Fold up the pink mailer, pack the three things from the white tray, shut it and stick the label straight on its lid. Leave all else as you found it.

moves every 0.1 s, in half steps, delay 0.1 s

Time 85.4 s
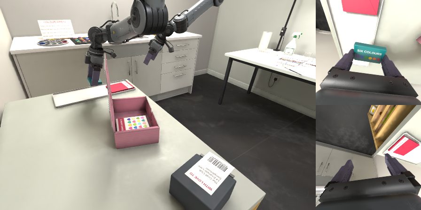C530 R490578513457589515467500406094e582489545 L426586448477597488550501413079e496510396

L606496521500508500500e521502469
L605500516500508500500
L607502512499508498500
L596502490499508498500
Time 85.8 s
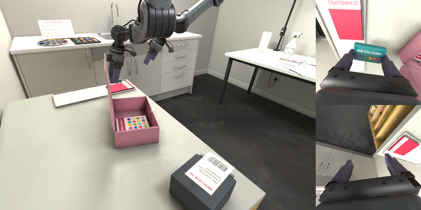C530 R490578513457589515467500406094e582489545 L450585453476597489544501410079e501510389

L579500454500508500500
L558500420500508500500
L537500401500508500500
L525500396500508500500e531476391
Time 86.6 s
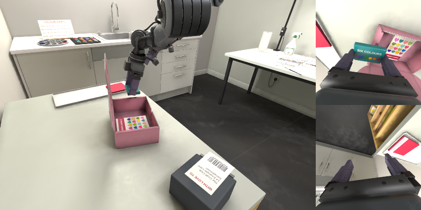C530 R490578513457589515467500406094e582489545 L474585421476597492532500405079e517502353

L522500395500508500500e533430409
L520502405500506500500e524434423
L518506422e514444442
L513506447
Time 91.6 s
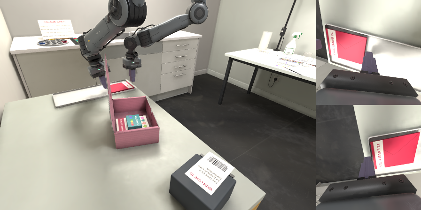C530 R467602489499600499418498443000e549510498 L434603466517598512420521444000e477505404

R497518500 L501516502
R496510498 L505510503
R493502495 L507504505
R492502494 L507500505
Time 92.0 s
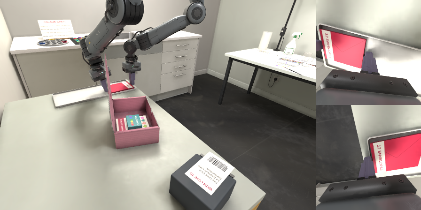C530 R466606489499600499418498443000e547510497 L434607466517598512420520444000e475504406

R492502494 L505500503
L507500502
R496496495 L507494502
R499474496498498501500 L508472501500498497500
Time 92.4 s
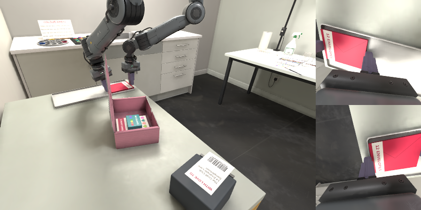C530 R465606489499600499418499443000e546510497 L435607467516598511420520444000e476504406

R505448496498494501500 L516448500500496497500
R523440499498488501500 L540442495502490499500
R544446500498484501500 L565448487502482499500
R563462497498480501500 L585464483502480499500
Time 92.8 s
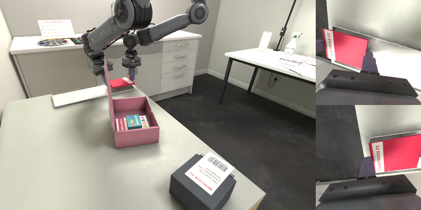C530 R467598489499600499420499439000e552510499 L438598466516598512422520440000e485508401

R567474496500478503500 L592476485502480499500
R570480496498478501500 L595482486502480499500
R570482496498480501500 L596484484502480499500
R571482495500480500500e565476531 L596484484502480499500
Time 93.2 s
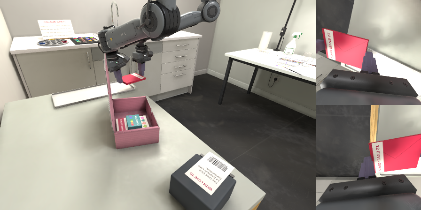C530 R482591489499600499431499428000e567507504 L457592462514598515432520429000e505510392

R571482495500478500500e562472534 L596484484502480499500
R571482495498480501500e561470532 L596482487502480499500
R572482492498480501500e558468532 L596484487500480500500
R570482493498480501500e554466536 L596484487500480500500
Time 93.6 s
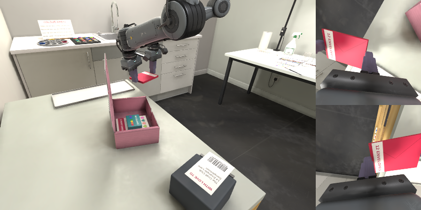C530 R498588489499600499442499418000e581501511 L477588458511598517444520420000e519508378

R567482493498478501500e548464538 L595482488502480499500
R563482494498478501500e539466537 L589482491502480499500
R552484493497482500500e530470535 L577486492502482499500
R529490494499488498500e515482521 L546492495502488499500
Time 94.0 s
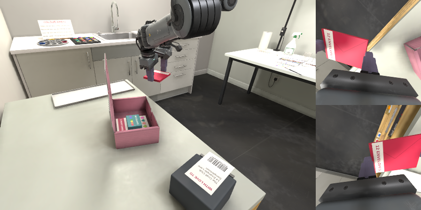C530 R513584488499600499456499410000e591494520 L497585455509598518457520412000e522505364

R509496495
hold
R499498496498500501500
hold
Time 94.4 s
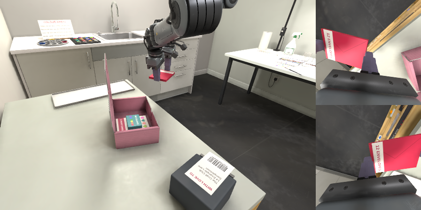C530 R517583488500600499461499408000e592492523 L503584454508598518462520410000e522504361

L503498503
B499500501
B498502507
B495506518
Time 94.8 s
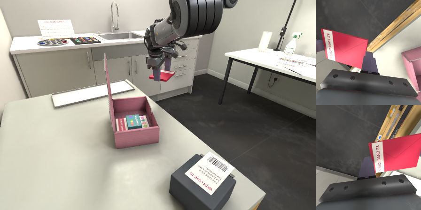C530 R517583488500600499461499408000e593491523 L503584454508598518462520410000e522504361

B491510531
B486513543
B483515553
B480518561
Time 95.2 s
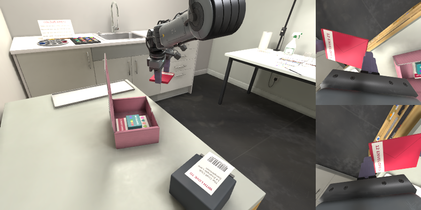C530 R515583481500600499471499404000e588491524 L505584445506598519472520406000e532504355

B478520567
B477521573
B477521575
L500498506 B477520574
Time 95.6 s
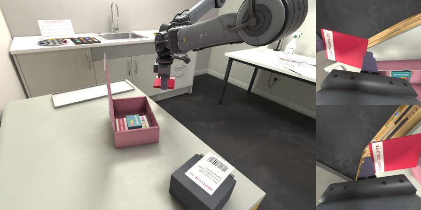C530 R515583465500600499492499400000e576491522 L512584428502598520493520402000e556503346

B477520571
B478519566
B481517559
B485514550
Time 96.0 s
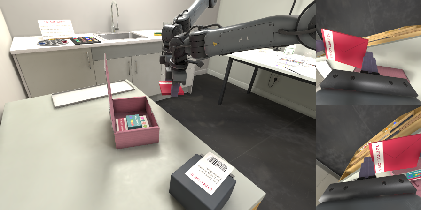C530 R517583449501600499513499401000e565491519 L523584412498598520514520403000e584504342

R500498497 B488511540
B491508528
B495505515
hold
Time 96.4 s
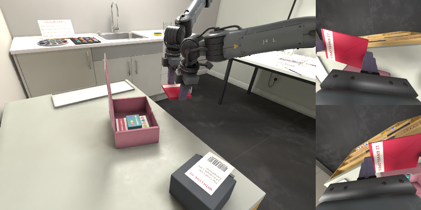C530 R520583442501600499524499403000e558491516 L529584406495598519524520405000e600504343

hold
hold
hold
hold
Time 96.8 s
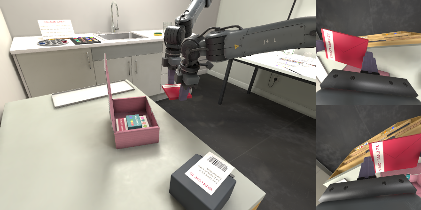C530 R520583442500600499524499403000e558491515 L529584406495598519524520405000e601504343

hold
R479500478 L476498487
R452500459 L450500469
R434500446 L431500456
R430500444 L427500454
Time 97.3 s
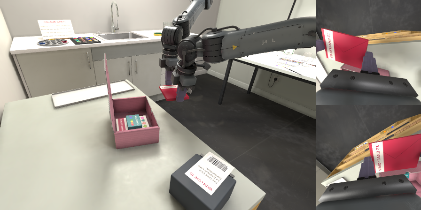C530 R515583438500600499524499403000e558495511 L524584402495598519524520405000e600504346

R430500444 L426502452
R427500441 L423502449
R427500441 L425502451
R427500441497498500500 L425500451
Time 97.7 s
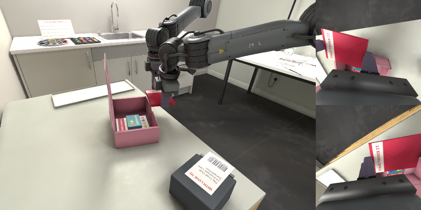C530 R499584427501600499524499403000e552503496 L508585391496598519524520405000e594506355

R425502442 L425500451
R428502443 L426502452
R435502448 L431504456501498502500
R446504454 L444506464
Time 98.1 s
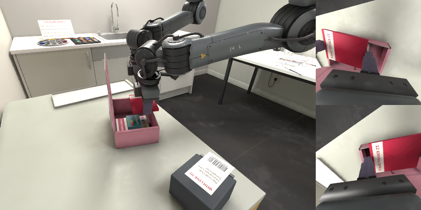C530 R483585415501600499525499403000e542509481 L493585379496598519525520405000e581509361

R470504473 L466504481
R493500488
hold
L500500503
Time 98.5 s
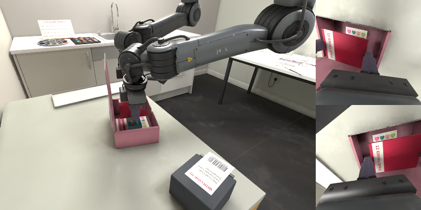C530 R475586410501600499525499403000e536510474 L485586374495598519525520405000e574510361

R500498494
hold
hold
R498522494 L495522504
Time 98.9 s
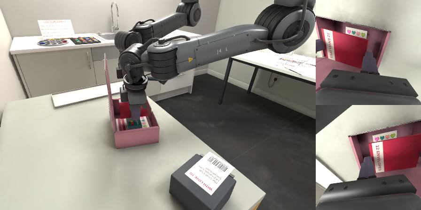C530 R475586410501600499525499403000e536510474 L485586374495598519525520405000e574510361

R495546494 L491546502
R496552493 L493552501
R498548494 L496550501
R502540496 L500540503
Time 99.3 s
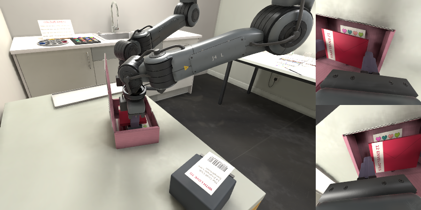C530 R474595409501600499525499403000e534510472 L484596374495598519525520405000e571510358

R502528496 L500526503
R500514500 L500514500
R498502504 L500504494
R499498508 L501498492
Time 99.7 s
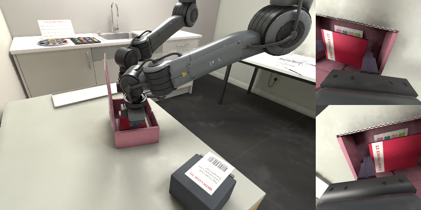C530 R474600409501600498525498403000e532510470 L484601373495598520525520405000e568510357

R498496510 L501496489
R498496507 L501496492
hold
hold
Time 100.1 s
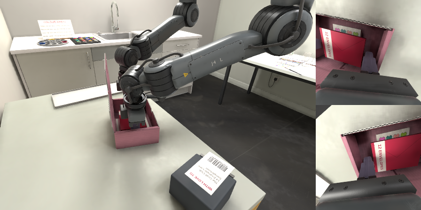C530 R474599411501600498525498403000e533510471 L484600371495598520525521405000e569510357

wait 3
L500500503
hold
L498500501
hold
hold
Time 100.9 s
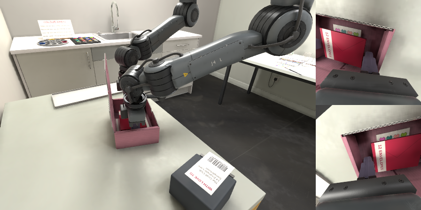C530 R474599411501600498525498403000e533510471 L484600372495598520525520405000e569510357

hold
R500462500 L500462500
R500422500 L498422501
R500404500 L498402504
R500396497 L498396504
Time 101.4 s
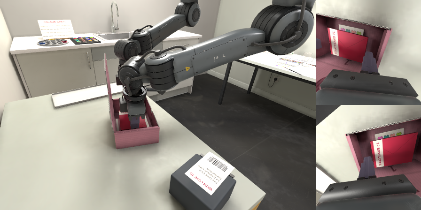C530 R474591411501600498525498403000e535510473 L484592372494598520525521405000e572510359

R500392494497500505500 L498392504497498505500
R499392493492500512500 L497390505495498512500
R499392493489500515500 L497392505493498514500
R495390491489502515500 L492392506493496516500
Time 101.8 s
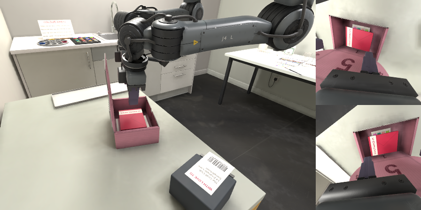C530 R474568410496600495525496403000e540510477 L483568373489598518525520405000e578509367

R495392491490502516500 L491390505493496516500
R491394489489502517500 L488394505493496516500e500500500
R463414484487502516500 L459412498493496516500e471506490
R434438477489502515500 L432436487493498516500
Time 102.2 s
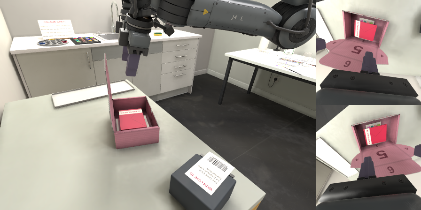C530 R473544408483598486525491404000e539509483 L482544374477597512525518405000e581508367

R423468473489502515500 L424468481493498516500
R431494480489502515500 L431494483493496516500
R461504488493500511500 L460504489
hold
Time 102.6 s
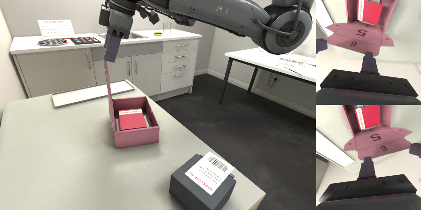C530 R458536403473594478525485404000e534510477 L466536371465593506526515405000e570510357

hold
hold
R499512498 L499512498
R499522498 L499522498
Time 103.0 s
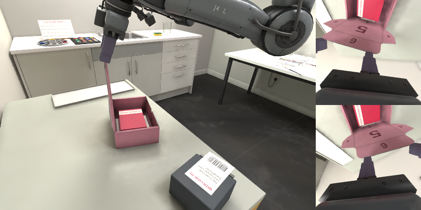C530 R456536403471593477525485405000e533510478 L465536370464593505526515405000e569510356

R500522500 L502520499
R503514500 L503514500
R514508504 L514508504
R531508508 L531508508500500500500
